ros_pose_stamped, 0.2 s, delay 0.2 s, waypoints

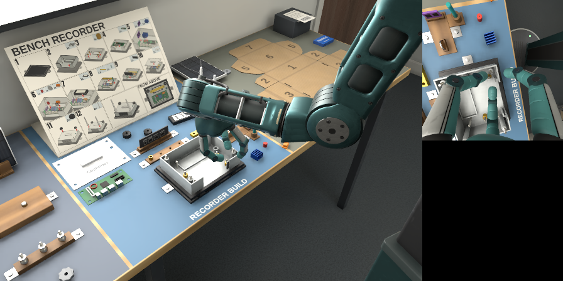R 372 115 862, -9 -31 -95, -90 43 -5, 34, tips 0 -20 152, 28 16 153, -20 12 152. Base. Camera -226 462 1486, 68 -34 -65, -44 -90 1
pose: {position: {x: 0.3716, y: 0.1152, z: 0.8623}, orientation: {x: 0.521, y: -0.838, z: 0.109, w: 0.123}}
gripper: {position: 0.0343}
thumb: {thumb_x: 0.0000, thumb_y: -0.0198, thumb_z: 0.1524}
index: {index_x: 0.0284, index_y: 0.0164, index_z: 0.1527}
middle: {middle_x: -0.0205, middle_y: 0.0118, middle_z: 0.1523}
base: {forward: 0.0000, left: 0.0000, turn_left: 0.000}

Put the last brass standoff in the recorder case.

pose: {position: {x: 0.3716, y: 0.1149, z: 0.8694}, orientation: {x: 0.521, y: -0.837, z: 0.109, w: 0.125}}
gripper: {position: 0.0340}
thumb: {thumb_x: 0.0000, thumb_y: -0.0205, thumb_z: 0.1526}
index: {index_x: 0.0286, index_y: 0.0167, index_z: 0.1528}
middle: {middle_x: -0.0198, middle_y: 0.0117, middle_z: 0.1526}
